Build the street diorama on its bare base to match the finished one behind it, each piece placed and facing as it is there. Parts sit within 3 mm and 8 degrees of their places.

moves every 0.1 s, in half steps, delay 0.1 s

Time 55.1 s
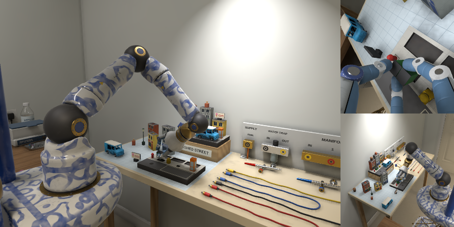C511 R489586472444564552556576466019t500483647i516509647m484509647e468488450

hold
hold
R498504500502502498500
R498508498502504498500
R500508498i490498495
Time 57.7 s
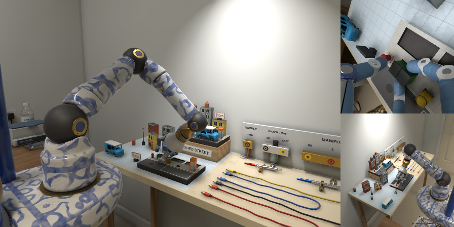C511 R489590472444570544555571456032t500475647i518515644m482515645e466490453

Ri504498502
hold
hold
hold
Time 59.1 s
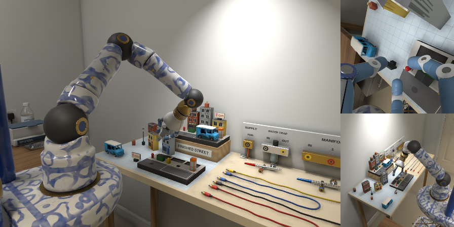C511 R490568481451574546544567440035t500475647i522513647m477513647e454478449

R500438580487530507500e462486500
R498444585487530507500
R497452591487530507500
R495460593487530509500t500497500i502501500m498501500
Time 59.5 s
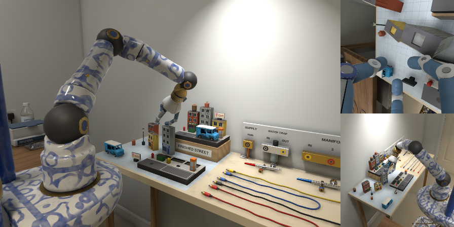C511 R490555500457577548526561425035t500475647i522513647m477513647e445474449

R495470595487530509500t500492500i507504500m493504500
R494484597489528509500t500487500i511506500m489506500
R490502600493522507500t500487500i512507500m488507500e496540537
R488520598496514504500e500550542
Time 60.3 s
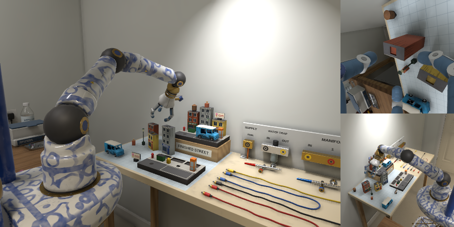C511 R485559539463579549501553415068t500458647i536521647m464521647e443489462

R492544517
R498516504
hold
hold
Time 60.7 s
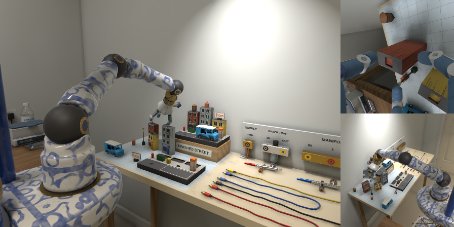C511 R483567542463579549501553415068t500458647i536521647m463521647e444494465

R495512507
R487526515
R482536522e494526517
R480538524
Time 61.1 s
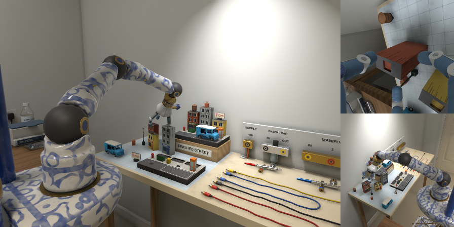C511 R482571544463579549501553415068t500458647i537521647m463521647e443496466

R482536522
R488530517500500500500
R491520513
R497508506
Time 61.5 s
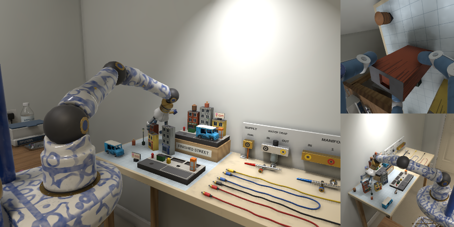C511 R478579549463579549501553415068t500458647i537521647m463521647e442501469

hold
R500500500
Rt500506500i495497500m505497500
Rt500512500i490494500m510494500
Rt500513500i489494500m511494500
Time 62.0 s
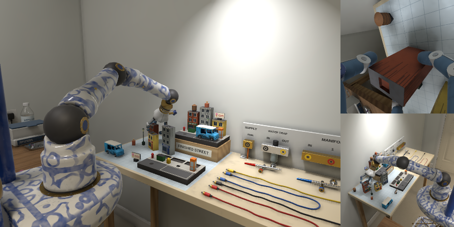C511 R478579549463579549501553415066t500460647i536521647m464521647e442502469

Rt500513500i489494500m511494500
Rt500506500i490494500m510494500
Rt500500499i495497499m500500499
Rt500504499i497499499m504498499
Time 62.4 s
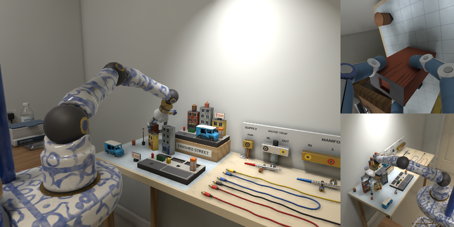C511 R478579549463579549501553415041t500473648i524513648m474515648e442502469

Rt500508498i494498498m509495497
Rt500509497i492497497m512493496
hold
R500492498t500506498i493499497m510493496
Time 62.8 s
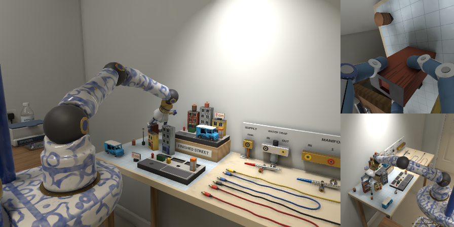C511 R478579549463579549501553415038t500475647i522511647m473516648e442502469

R500478498i494500498
R500468500
R500464500
R500470500
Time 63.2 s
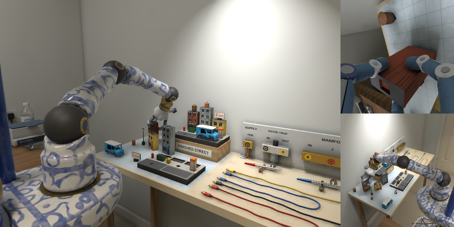C511 R478576549463579549501553415036t500476646i521511646m473516648e442500468

Ri494501498m510492496
R500496500
hold
hold
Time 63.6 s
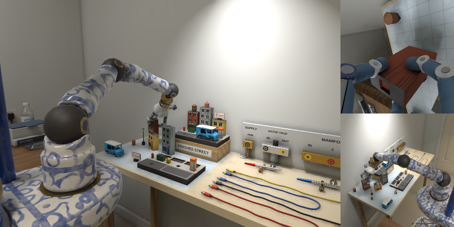C511 R478572549463579549501553415036t500476646i521511646m473516648e442498468

R502478496500498500500i494501499m511491496
R505456491500496500500e501488494
R514434477500494502500e507478487
R520424460498492504500
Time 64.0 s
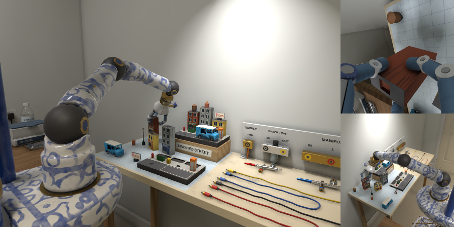C511 R478567548463579549502553415036t500477646i521512646m473516648e442497467

R529420445498492504500
R534424436498492502500t500505498i494497497m511493496
R539432428498492504500
R540438422498490504500
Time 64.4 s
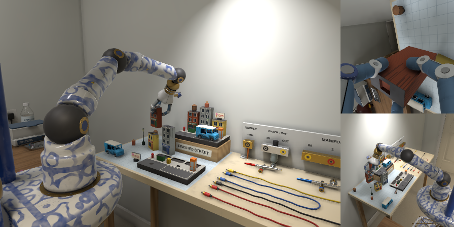C511 R484551538458579546506553415036t500477646i521511646m473516648e445488461

R542446417498490504500i495499498e523474472
R540452414498490504500e523478474
R541460409498490504500i495501499m510492496e525480471
R543470405498490502500
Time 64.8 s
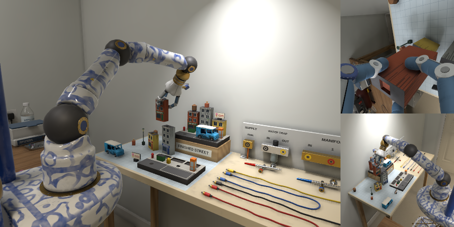C511 R492539520453577543510553415035t500477646i520510645m473517648e451482454

R541484403498492502500
R537498404498492504500e534480462
R531524406496490504500i494501499m510491496
R521548413496490504500
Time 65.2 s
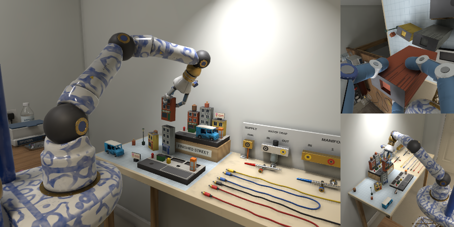C511 R501535499449577540514552416035t500477646i520510645m473517648e457477447

R506574437496490502500
R494592458498490502500
R482598480498492502500
R477594492496492502500e505532530
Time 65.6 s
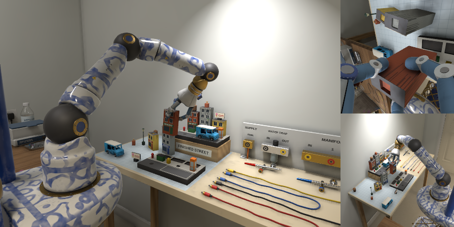C511 R502550485445576535518552416035t500477646i520510646m473516648e461479446

R478580502496492502500e503534530
R482566506498494500500i494502498m510490496e502528524
R484544506
R488526505
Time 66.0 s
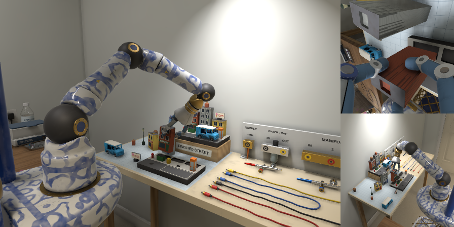C511 R498568484442575531522551417035t500477646i520511646m473516648e462485452

R494512503500500500500i496498498m512493496
R500504500
hold
hold
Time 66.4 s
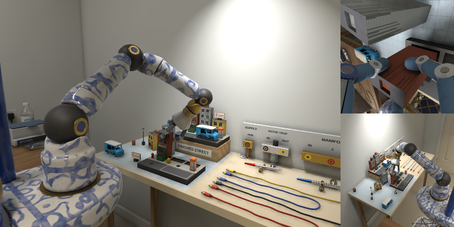C511 R496572485442575530522551417035t500477646i520510645m473517648e462487453

R500502500498498500500
R498508500496498502500
R500508500
R500506500
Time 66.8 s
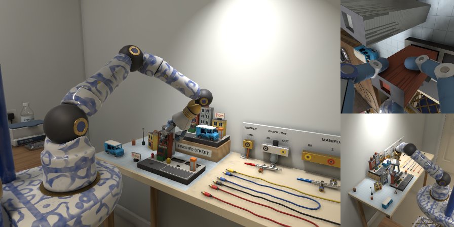C511 R496573485441575529523550416035t500477646i520509645m473517648e462488454

R502502500i494500498m510491496
R504502500
R502502498502500498500
R496502496503500494500
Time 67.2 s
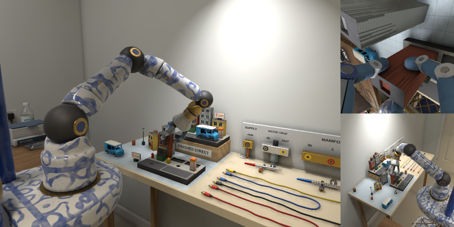C511 R497574485441575529522550416035t500477646i520510645m473516648e463489454

R491504495505500489500
R489506495505500489500
R494504497503500494500
hold
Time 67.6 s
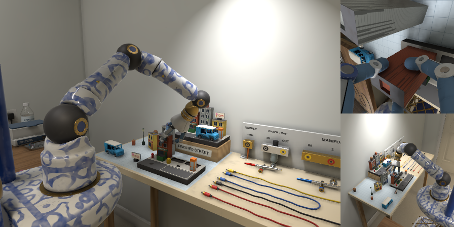C511 R495575484445578531525551418035t500477646i520510645m473516648e460486453

Ri495501499
hold
Rt500504499i496501499m508494497
Rt500501500i499500500m503498500
Rt500499500i501500500m499500500
Rt500499500i501501500m499501500
Rt500498500i502502500m499501500
Rt500497500i502502500m498501500
Rt500492500i505504500m496502499
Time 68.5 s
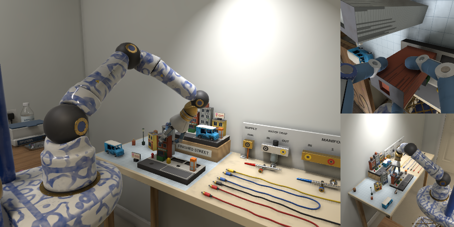C511 R495575484446578532526551418039t500475646i521510645m471517648e460485453

Rt500488500i510507501m492504499
Rt500489500i511508501m494503499
Rt500493500i508506501m498501499
hold
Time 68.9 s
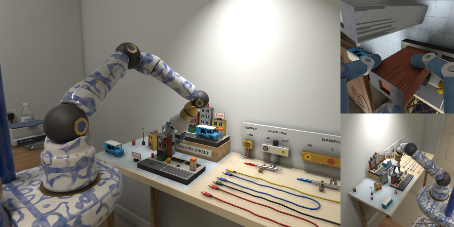C511 R495575484446578532526551418058t500463647i530516646m465521647e460485453

hold
Ri501501500
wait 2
R500480500
R500460500
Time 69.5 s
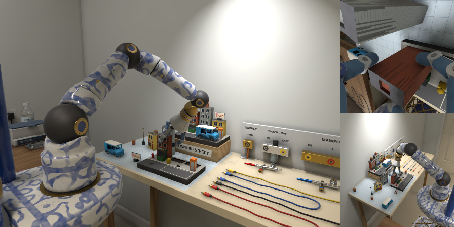C511 R495575484446578532526551418063t500460647i534520646m465520646e460485453

R498448500
R498444500e485478487
R500442500
R498440502500498498500
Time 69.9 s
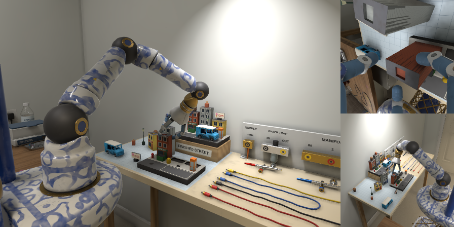C511 R495565484446578532526551418064t500460647i534520646m465520646e457480450

R493436513498494484500
R485436528497492472500t500503500i498499500m502499500
R475450547497492466500t500508500i493496500m507496500
R468468562498490464500t500501500i498499500m502499500e427478495
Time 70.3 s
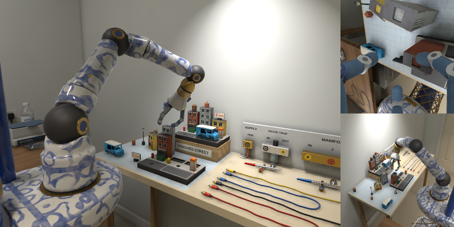C511 R494552487454584529534547419063t500461647i534520646m465520646e449473446

R465482570498490464500t500505499i494496499m506496499
R465494572498490464500t500504500i497498500m503498500
R465504572498492464500i496498500m504498500
R465510572500492464500t500503501i497499501m503498501
